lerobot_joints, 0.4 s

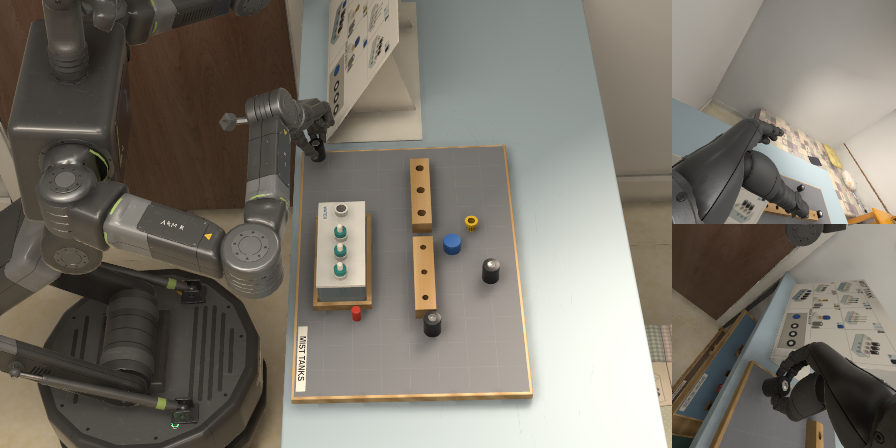R joints 94 27 -84 115 65 -61 9, 446 45 78, 29 -6 -96, 19 98 0, 24, tips 15 28 125, 23 67 125, 6 66 125, -10 41 58, -22 41 52. L joints 75 35 -5 97 73 -82 77, 573 216 415, 20 -95 -24, -97 -22 6, 96, tips 15 12 123, 21 -106 124, 4 -106 125, -13 -107 122, -28 -104 102. Torso joints 193. Base. Camera 558 -1422 1637, -4 63 -77, 100 -2 -7
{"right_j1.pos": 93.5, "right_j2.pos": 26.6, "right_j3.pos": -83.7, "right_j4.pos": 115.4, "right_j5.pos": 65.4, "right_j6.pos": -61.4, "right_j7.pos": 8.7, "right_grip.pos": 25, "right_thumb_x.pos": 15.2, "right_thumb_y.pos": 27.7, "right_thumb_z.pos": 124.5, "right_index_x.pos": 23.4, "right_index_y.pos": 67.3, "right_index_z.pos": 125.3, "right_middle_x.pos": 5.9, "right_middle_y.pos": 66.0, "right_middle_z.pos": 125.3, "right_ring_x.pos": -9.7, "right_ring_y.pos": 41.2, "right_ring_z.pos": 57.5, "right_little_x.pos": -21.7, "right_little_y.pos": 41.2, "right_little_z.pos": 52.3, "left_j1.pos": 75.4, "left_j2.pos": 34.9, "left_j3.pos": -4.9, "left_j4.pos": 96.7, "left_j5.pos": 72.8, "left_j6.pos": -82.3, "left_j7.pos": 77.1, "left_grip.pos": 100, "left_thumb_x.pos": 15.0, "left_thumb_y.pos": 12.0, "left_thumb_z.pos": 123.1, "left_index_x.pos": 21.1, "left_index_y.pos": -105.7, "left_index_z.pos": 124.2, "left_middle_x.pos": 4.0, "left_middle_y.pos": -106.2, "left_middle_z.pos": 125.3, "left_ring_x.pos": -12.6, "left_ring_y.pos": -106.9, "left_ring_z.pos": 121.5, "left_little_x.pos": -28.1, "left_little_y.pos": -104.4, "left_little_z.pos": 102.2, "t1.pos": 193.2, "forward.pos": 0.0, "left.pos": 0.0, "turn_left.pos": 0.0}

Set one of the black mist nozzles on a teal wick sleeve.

{"right_j1.pos": 96.5, "right_j2.pos": 40.5, "right_j3.pos": -78.5, "right_j4.pos": 120.2, "right_j5.pos": 73.2, "right_j6.pos": -64.5, "right_j7.pos": 6.8, "right_grip.pos": 10, "right_thumb_x.pos": 15.9, "right_thumb_y.pos": 38.8, "right_thumb_z.pos": 121.7, "right_index_x.pos": 22.6, "right_index_y.pos": 61.8, "right_index_z.pos": 124.1, "right_middle_x.pos": 5.8, "right_middle_y.pos": 60.3, "right_middle_z.pos": 123.3, "right_ring_x.pos": -10.2, "right_ring_y.pos": 42.4, "right_ring_z.pos": 55.7, "right_little_x.pos": -21.5, "right_little_y.pos": 41.6, "right_little_z.pos": 51.5, "left_j1.pos": 75.4, "left_j2.pos": 35.0, "left_j3.pos": -4.8, "left_j4.pos": 96.7, "left_j5.pos": 72.8, "left_j6.pos": -82.3, "left_j7.pos": 77.0, "left_grip.pos": 100, "left_thumb_x.pos": 15.0, "left_thumb_y.pos": 11.9, "left_thumb_z.pos": 123.1, "left_index_x.pos": 21.1, "left_index_y.pos": -105.6, "left_index_z.pos": 124.2, "left_middle_x.pos": 4.0, "left_middle_y.pos": -106.2, "left_middle_z.pos": 125.3, "left_ring_x.pos": -12.6, "left_ring_y.pos": -106.9, "left_ring_z.pos": 121.5, "left_little_x.pos": -28.2, "left_little_y.pos": -104.4, "left_little_z.pos": 102.2, "t1.pos": 193.3, "forward.pos": 0.0, "left.pos": 0.0, "turn_left.pos": 0.0}
